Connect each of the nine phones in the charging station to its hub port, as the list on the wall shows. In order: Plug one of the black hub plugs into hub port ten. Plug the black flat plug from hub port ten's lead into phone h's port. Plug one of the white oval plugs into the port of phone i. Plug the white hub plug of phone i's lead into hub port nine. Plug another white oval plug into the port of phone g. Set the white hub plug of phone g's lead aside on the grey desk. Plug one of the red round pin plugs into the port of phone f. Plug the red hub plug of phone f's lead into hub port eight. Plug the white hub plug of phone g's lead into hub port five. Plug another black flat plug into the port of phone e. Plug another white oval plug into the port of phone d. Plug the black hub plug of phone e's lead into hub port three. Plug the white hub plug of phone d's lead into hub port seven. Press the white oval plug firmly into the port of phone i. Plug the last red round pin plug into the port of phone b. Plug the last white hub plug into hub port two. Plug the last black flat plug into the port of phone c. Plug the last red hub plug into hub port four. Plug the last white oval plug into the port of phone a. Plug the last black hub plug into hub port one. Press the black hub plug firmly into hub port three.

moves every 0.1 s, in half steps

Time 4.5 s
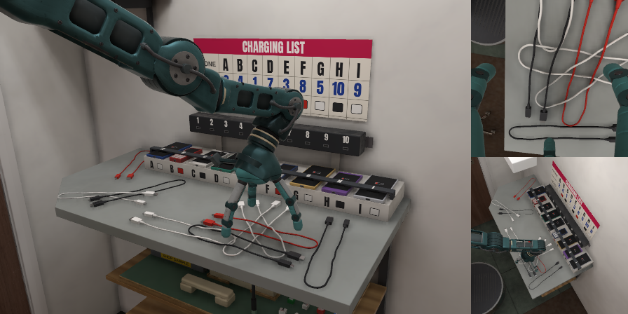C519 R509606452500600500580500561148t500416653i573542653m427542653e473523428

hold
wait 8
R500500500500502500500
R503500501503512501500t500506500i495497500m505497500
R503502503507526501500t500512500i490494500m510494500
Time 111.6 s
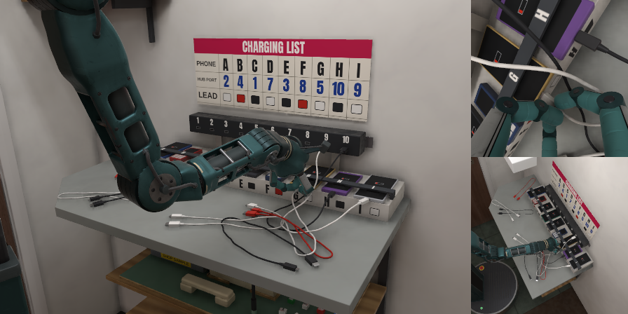C519 R537611502532584544454554430009t500509627i514508639m488507640e461571423

R507496510524500485500m526485476
R507496510526500484500t500501500
R509496509520500486500
R510496511515502489500
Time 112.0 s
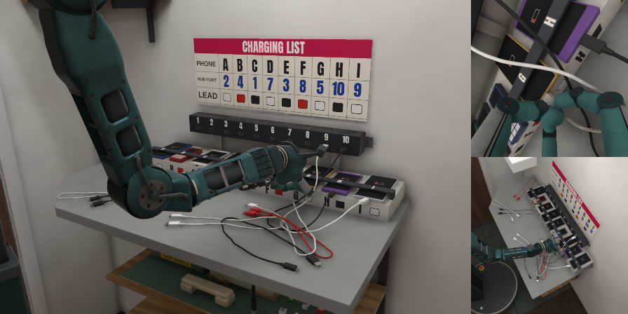C519 R538610503539573556460569439009t500509627i514508640m488507640e457573420

Rm526485476
R509498509
hold
R508498507502500499500
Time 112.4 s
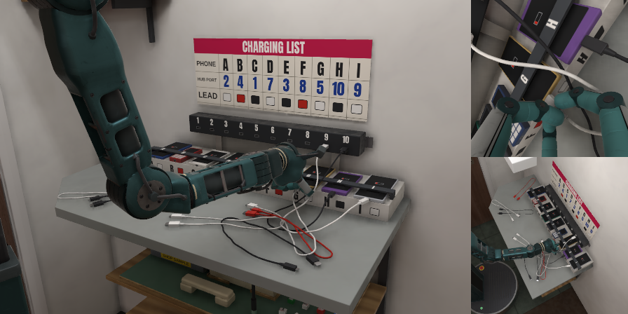C519 R538610504541571558461571441009t500509627i514508640m488507640e457573420

hold
hold
Ri473485476
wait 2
R503498505i476486478m524486478
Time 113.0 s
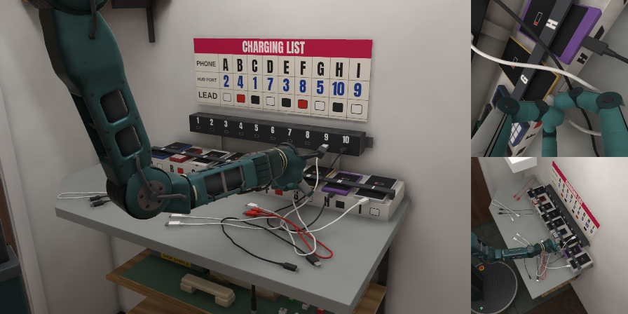C519 R538610504541571558461571441009t500509627i513508640m488507640e457573420

R502500504t500495503i478487481m522488481
R501500502t500483507i490494490m509495490
Rt500474509i501501496m497502496
R500500500i504502497m495503497
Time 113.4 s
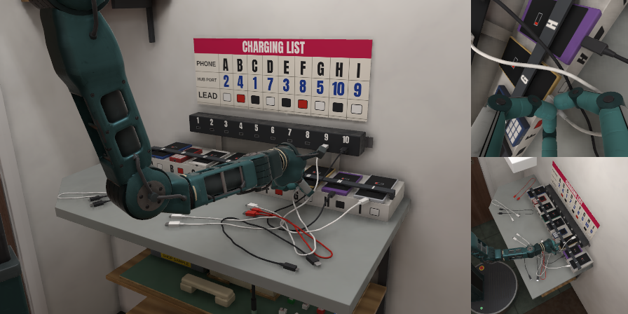C519 R538610504541570558461571442006t500495633i513508638m488507638e456573419

R497498499t500485504i505503498m494503498
R496496495t500494501i504502499
R495496494m498501500
R497498495
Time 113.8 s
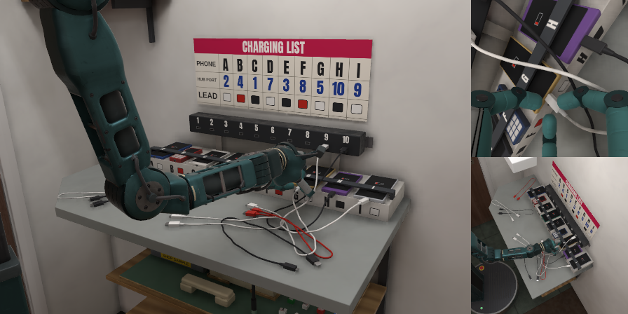C519 R537609503541570558461571442023t500481636i517510636m483510636e456573419

hold
Ri500500501m501500500
R500500500
R500498500
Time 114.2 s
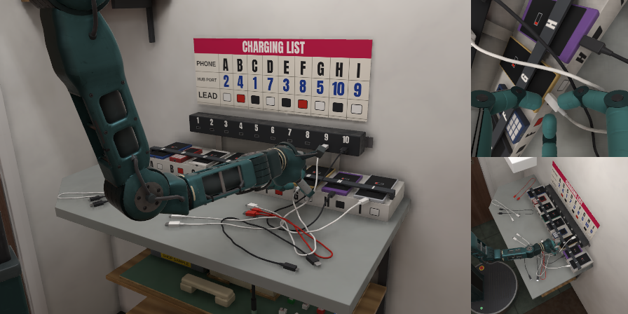C519 R537609503541570558461571441023t500481636i517510636m483510636e455573418

R499490498
R497482497
R495470494i499500500
R491462491498498501500t500497500i502501500m497502500
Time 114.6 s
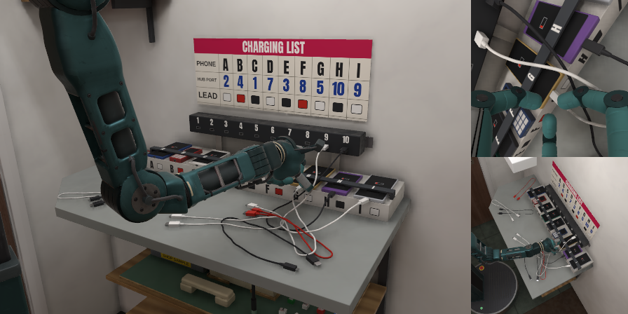C519 R537604502541570558461571441022t500481636i517510636m483510636e454573418

R476474491495490504500t500491500i507504500m492504500
R455492494493482510500t500487502i512507502m488507502
R431500499486472517500t500486506i515509509m485509509
R411498504480462523500t500483515i512507514m488507514
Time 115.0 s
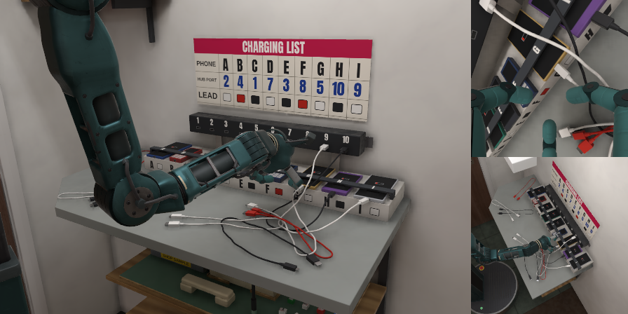C519 R527602501528576558464564432047t500468639i527516639m473516639e452574416

R399498505474458525500t500487514i508505511m492505511
R395502507471458527500t500492509i507504508m493504508
R413512507468462526500
R439524506471470522500t500499500
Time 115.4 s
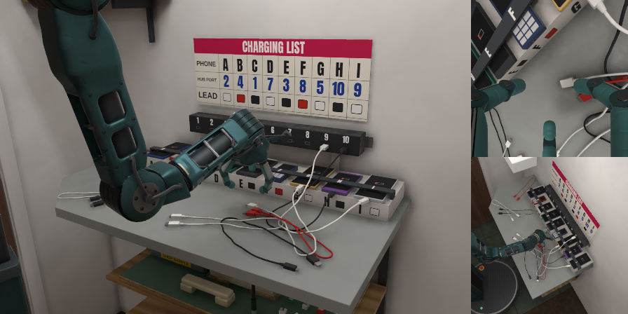C519 R504605502495591541479539411073t500456653i539523652m461523652e454573418

R467536504479480516500
R486536502487488510500
R496520502494494505500
R500506500
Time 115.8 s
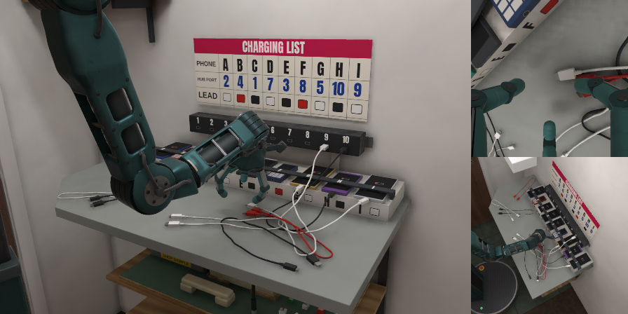C519 R501611502486593533483530406074t500455652i539523653m460523652e458572422

R500500500
hold
R500502500
R501510502
R501518502
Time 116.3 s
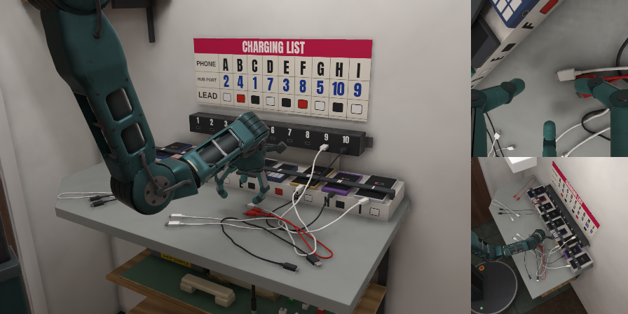C519 R501612502486593533483530406074t500455652i539523653m460523652e458572422

R500518500
R500518500
R500514500
R500510500
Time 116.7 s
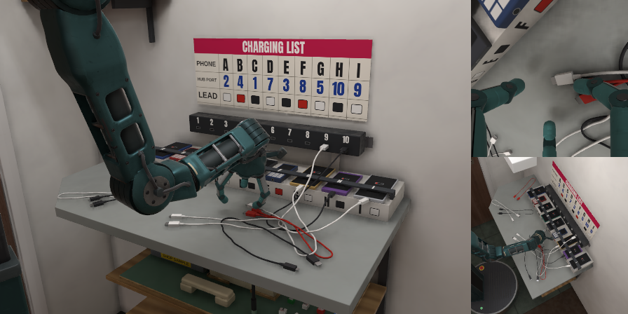C519 R501615502486593533483530406073t500455652i538522652m460523652e457572422

R498510501
R495510503
R489508505i503502501
R485508505
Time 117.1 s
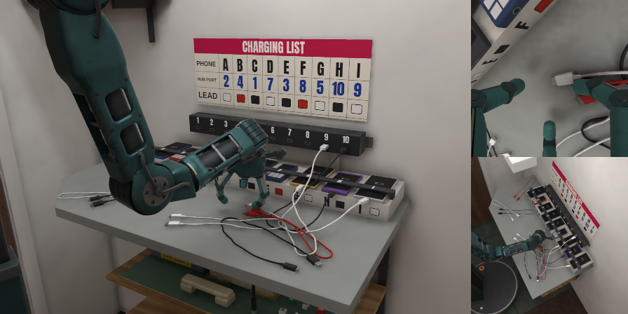C519 R500615502487594533484531406072t500455652i537521652m460523652e457572422

R479508507i504502501
R475506507
R474504510i505503501
R476504515i504502501
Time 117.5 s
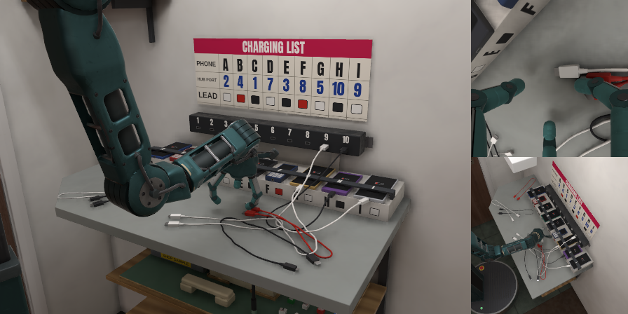C519 R495616504486594532484530406075t500455652i540523653m460523652e455573421

R477500517i500500501
R476500515i498499500
R476498520
R475500523
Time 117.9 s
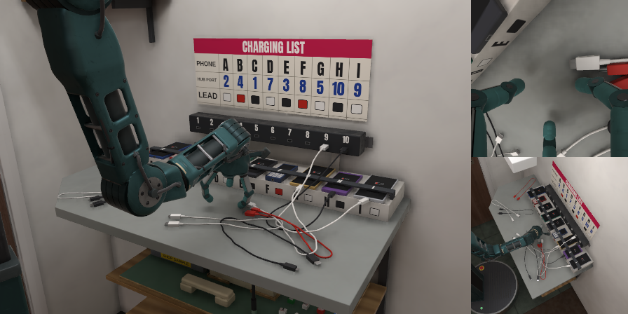C519 R490616508486594533484530406075t500455652i540523653m460523652e454573422

R474500525
R475500523
R485498516
R496496506
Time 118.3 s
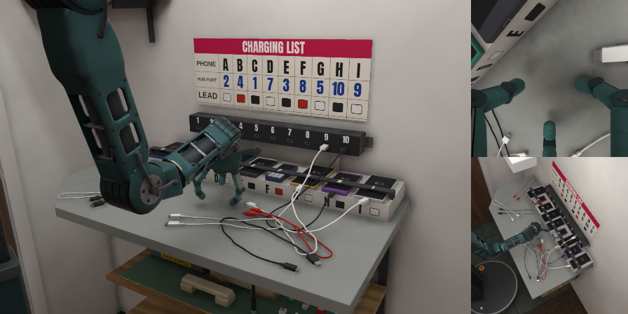C519 R486616513486594533483530406074t500455652i540523653m460523652e453573423

R500490500
R499486498
R500490500
hold
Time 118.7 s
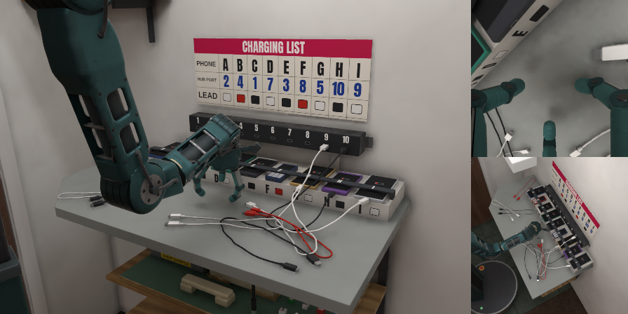C519 R486614513486593533483530406074t500455652i540523653m460523652e453573423

hold
hold
R499486498
R499474498499498498500t500503498i497498498m502499498
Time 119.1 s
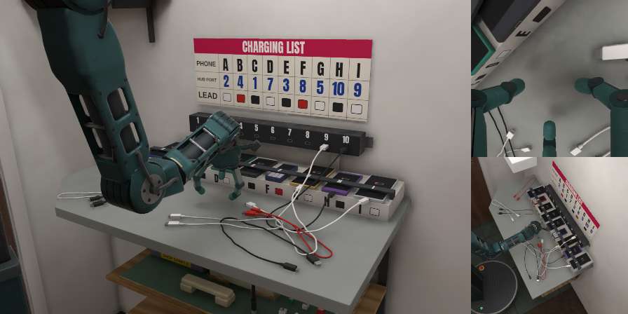C519 R486612513486593533484530406074t500455652i540523653m460523652e453573423

R499478498498490492500t500507491i492496490m507496490
R501488497499480483500t500511487i490494485m511494485
R502492495498466472500t500511487i490494487m510494487
R502492495498456463500t500510492i491495492m510494492
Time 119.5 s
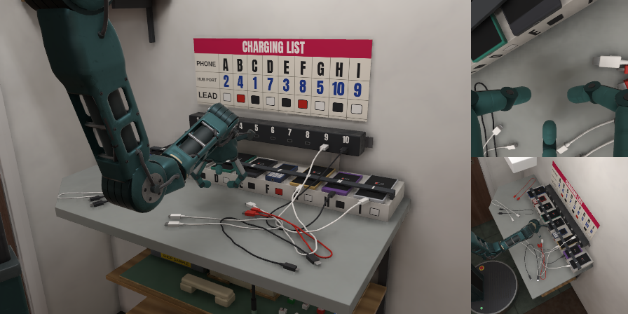C519 R486609512496595530507530405048t500468639i528516638m472516638e453572424

R505492496498450457500i491495497m509495497
R506492493498446457500t500504499i494497499m509495499
R505492496498444457500t500503500i495497500m505497500
R506496495498446457500t500505500i495497500m504498500
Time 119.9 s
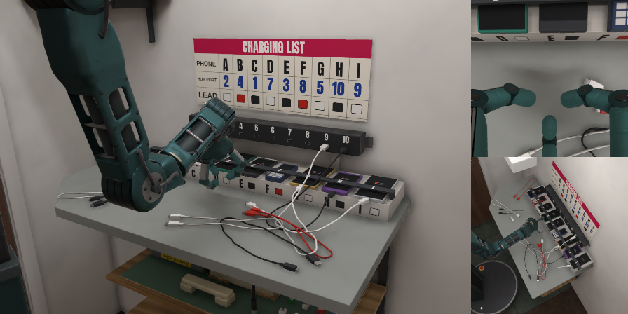C519 R488607511515594531552519417031t500473637i520512637m481511637e453572425

R506496495500446456500t500507500
R506498495500444458500m502499500
R508498494499444459500t500504500
R510498493499444459500t500501498i496498498m504498498
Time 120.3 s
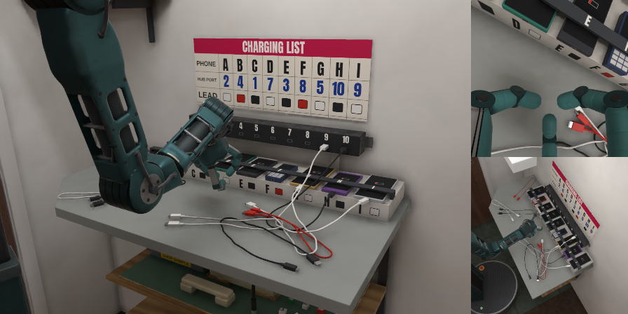C519 R490607509530587540584496446023t500480637i517510637m483510637e453573424

R511498495500444458500t500501500i499500500m501500500
R511500495500444458500
R511500495499444459500
R511498495499442459500i501501500
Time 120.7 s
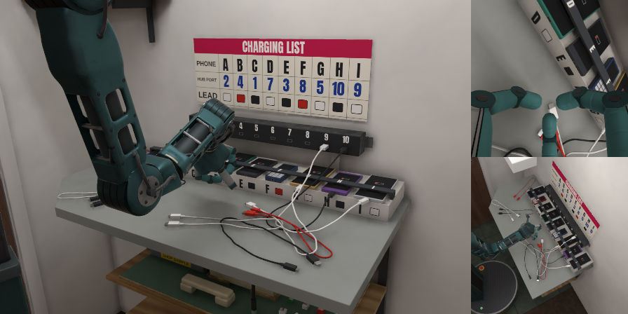C519 R492606509535576554593467485021t500480637i516509636m484509636e452573422

R511498495499442459500
R511498495499442461500
R511498495499442461500
R513498494497442460500
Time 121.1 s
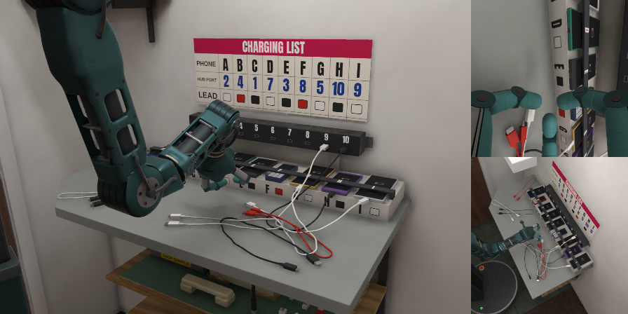C519 R494605508531567567580444519022t500480637i517510636m484509636e452573421

R511496495497442460500
R511494495498442461500
R512494492498442461500
R513494494496442462500
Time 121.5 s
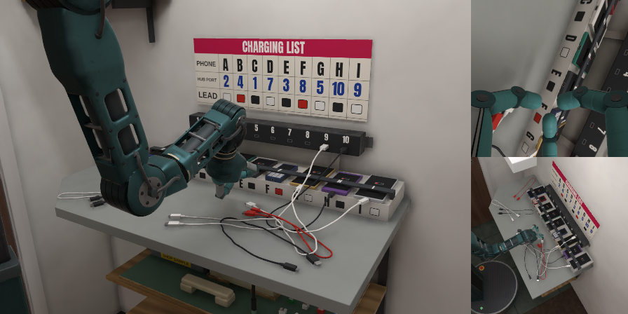C519 R497604506516561578540424552022t500480637i517510636m484509636e454573422

R513494494496442462500
R513494494495442460500
R511494495495440460500
R512494497494440463500
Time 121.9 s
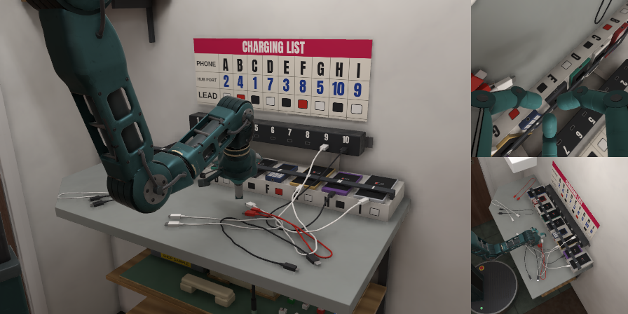C519 R499603505498562579491422562022t500480637i517510636m484509636e456572423

R513494494494440463500
R514494496494440463500
R514496496492442464500
R514498496491442462500
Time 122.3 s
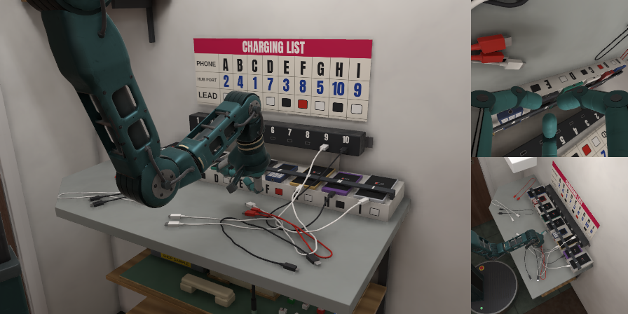C519 R502602504482569570445434551022t500480637i517510636m484509636e459571426

R514500496493440461500
R513502499494440463500
R513502499492442464500
R513504500492442464500
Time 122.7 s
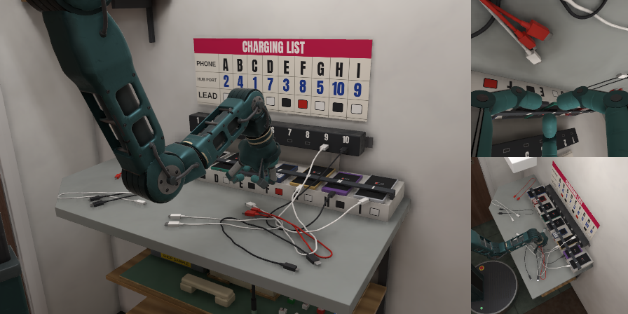C519 R504603503474579556413456521022t500480637i517510636m484509636e461570428

R513506500492448468500
R511506499492456473500
R506504499495466480500
R504504500498476486500
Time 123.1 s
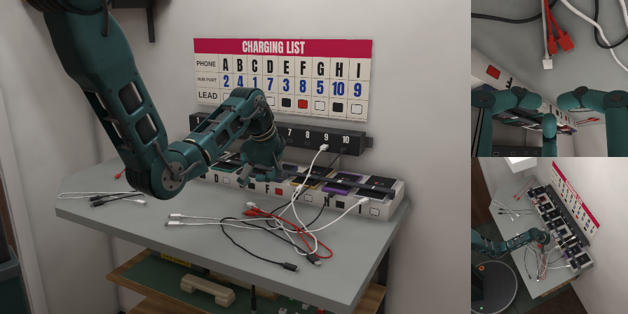C519 R506604503473585544404472496022t500480637i517510636m484509636e463569430

R502502499498488492500
hold
hold
hold
R495516509t500498499i502501500m498501500
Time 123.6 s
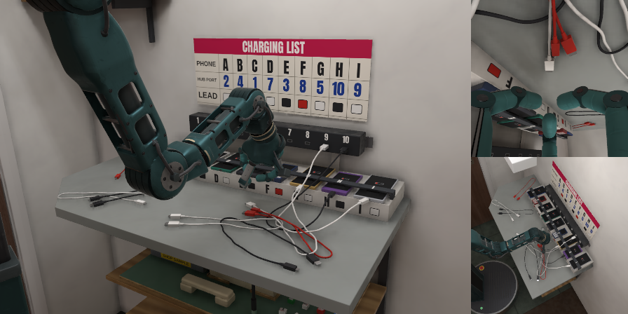C519 R507604503474587542404475491022t500480637i517510636m484509636e462569430

R490532516
R488546521t500498500m498501500
R488554521
R491552515
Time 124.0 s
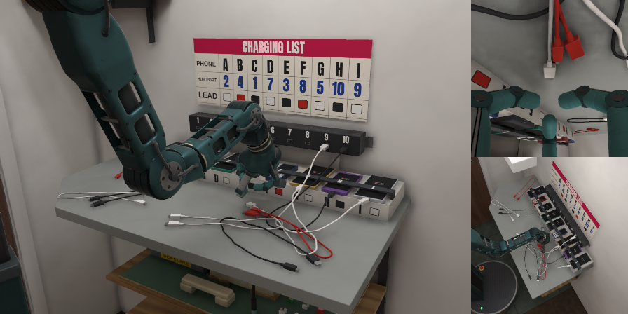C519 R504614507473587542404475491026t500478637i518511636m482510636e461570431

R494542507
R497532503
R500524500
R504512494
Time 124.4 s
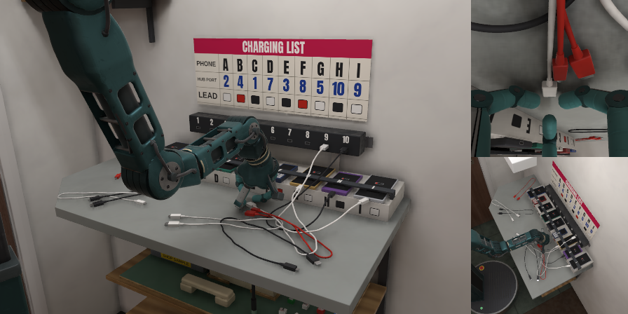C519 R503621508473587542404475491026t500478637i518511636m482511636e461570431

R508504488
R509500485
R509502485
R507506490
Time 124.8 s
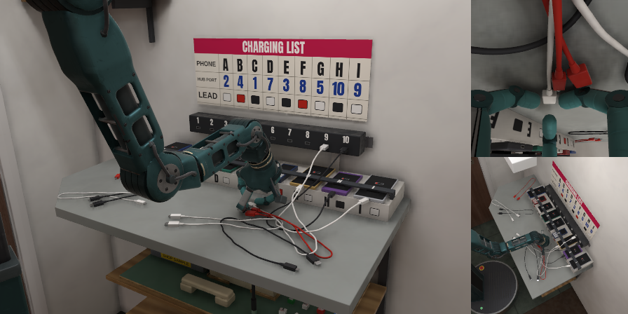C519 R505622505474587542404475491026t500478637i518511636m482511636e460570429

R503508497t500504500i498499500m502499500
R500506500t500506500i496498500m504497500
hold
Rt500504500i496498500m504497500
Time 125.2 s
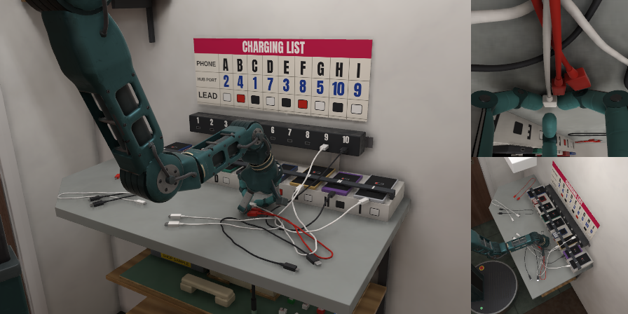C519 R505623505474587542404475491020t500483637i516510636m484509637e460570429

Rt500499500i501500500m504497500
Rm504497500
Rm504497500
Rm505497500
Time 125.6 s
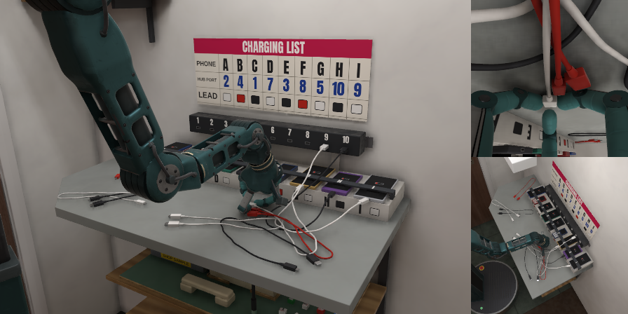C519 R505623505474587542404475491016t500483636i516509636m489506637e461570429

Rm505497500
Rm505497500
Rt500502499i498499499m502499498
Rt500504498i496497498m504498497
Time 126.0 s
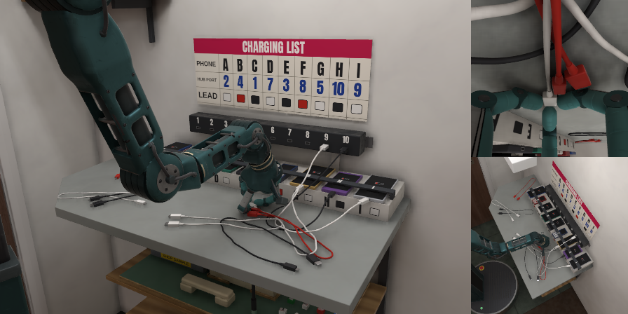C519 R505623505474587542404475491013t500482637i517510636m493504636e460570429

Rm503498497
Rt500504498i495497498m504498498
Rt500505498i494497497
Rt500505497i493496496m503498498
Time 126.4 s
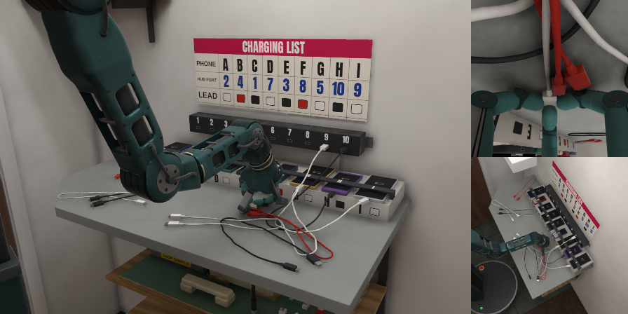C519 R505623505474587542404475491009t500484636i516509636m497502633e460570429

Rt500506497
Rt500506496i492495495m503499498
hold
Rt500507496i490494494m503499498
hold
R500502500t500508495i489494493m503499498
R500498500
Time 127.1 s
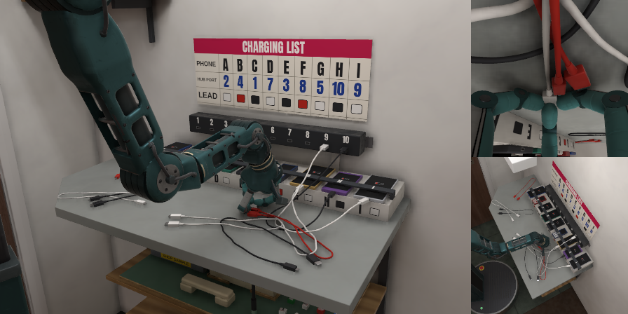C519 R505623505474587542404475491007t500484637i516509636m501499630e461570429

R500490500503502501500t500509494i488493492m502499498
R499472503503508501500t500507496i491495494m499501501
R498456505503516501500t500504497i494497496m495503503
R494434516507526501500
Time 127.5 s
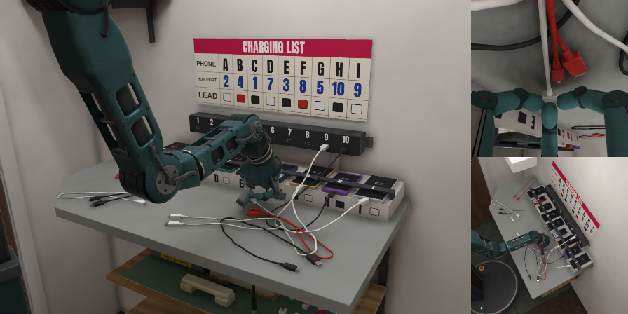C519 R505619505475586544403475495008t500484637i516509636m502499630e460570429

R489418525511536504500
R487408535512542503500t500505497i493496496m500500501
R487408543514546502500t500506496i492496495m502499499
R488414554516548501500t500507496i491495494m503498498
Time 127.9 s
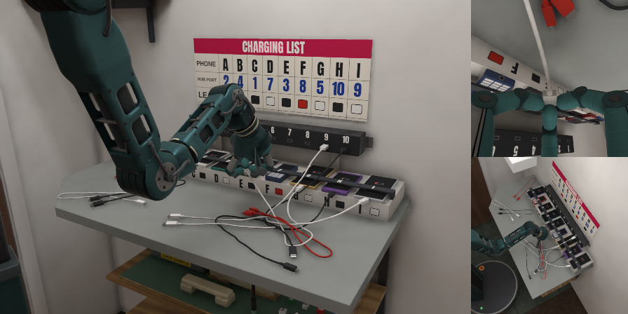C519 R503598513491581558407472524008t500484636i516509636m498501632e458570432

R493422565517550503500t500507495i490494493m503498497
R500440577517552503500t500508495i488493492m503498497
R507458587516554501500t500507495i489494493m501499499
R512482593513552500500t500505497i493496495m497502502
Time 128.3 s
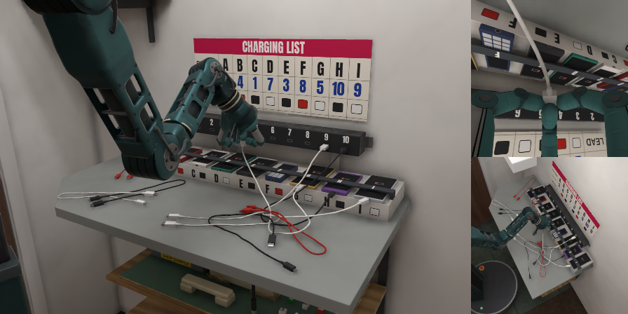C519 R504584529515573567423466554008t500484637i516509636m502499630e458565445

R517498594513550499500t500504498i494497496m496502504
R519508579513542499500t500505497i493496495m497502502
R520512561513532499500i492496494m500500501
R519514542508524498500t500506496i491495494m502499498
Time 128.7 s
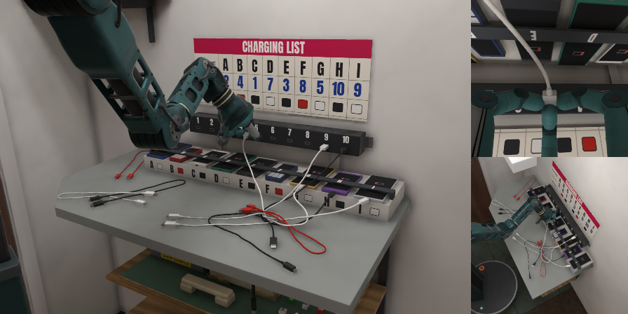C519 R508585547537566565443461572008t500484637i516509636m498501632e458555460

R515512528506514499500t500507495i489494493m503498497
R509514515504506500500t500508495i488494492m504498497
R505520506t500506497i492496495m500500501
R501524502t500504497i494497496m497502503
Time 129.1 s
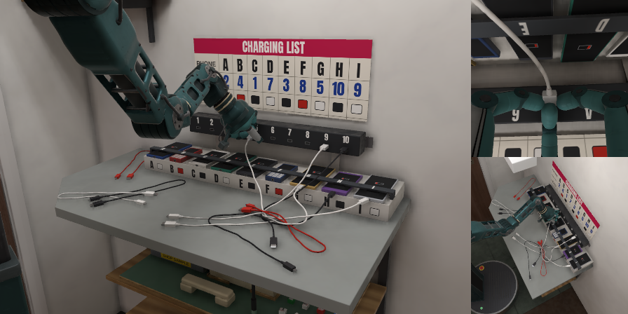C519 R511589551541564565447459575008t500484637i516509636m502499630e459552464

R499522498
R498514496
Ri493497496
hold
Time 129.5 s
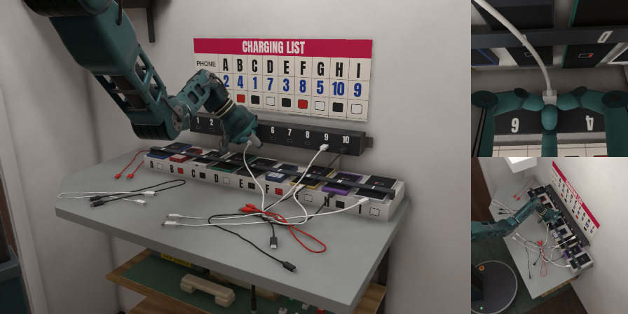C519 R511592550541564565447459574008t500484637i516509636m498501633e459553463

hold
R500498504500502496500m500500499
R502494508501502493500t500505497i493496495
R502494508m501500499
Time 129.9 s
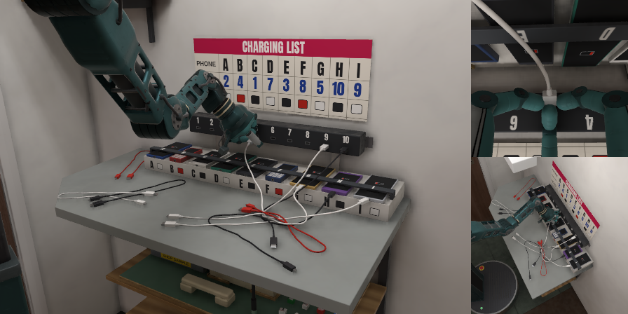C519 R511591551544563564447460575008t500484637i516509636m498501632e458552464

R503498507
R502498504
R503496501
R501500502
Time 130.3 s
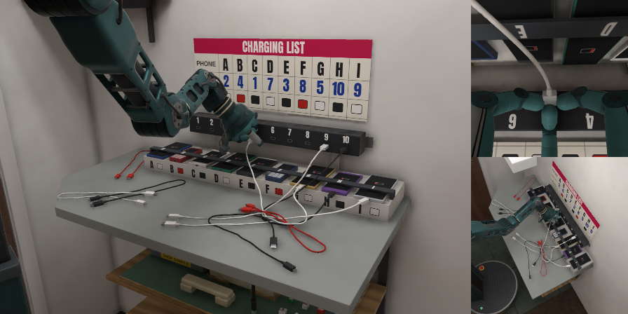C519 R511591552544563565447460575007t500484637i516509636m499501632e459552465

R501506502
R500502500
R500494500
R503496501
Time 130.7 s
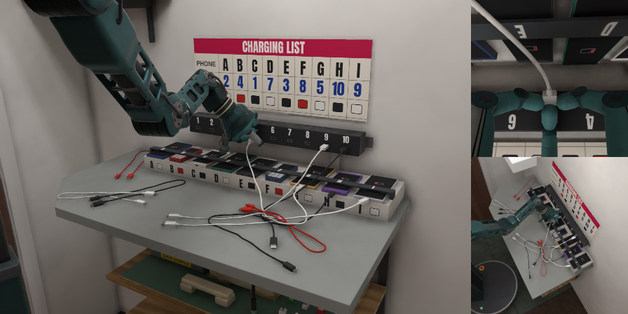C519 R511591552544563565447460575007t500484637i516509636m499501632e459551465

R504500505
R504502505
R502500504
R502496504502500499500
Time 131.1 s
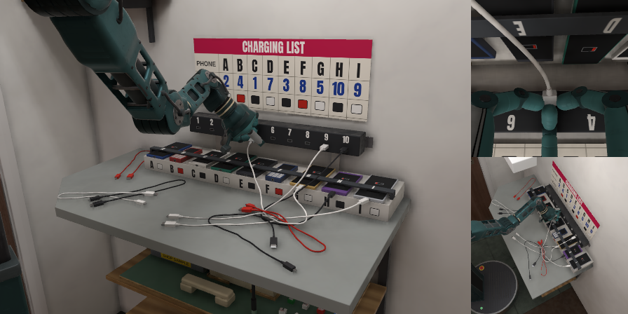C519 R512591553544563565447460575007t500484637i516509636m499501632e459550466

R502494504505500497500
R501492502505500497500i492496494
R501492502505500496500t500506496i490495493m501500500
Rt500507496i489495493m502499499
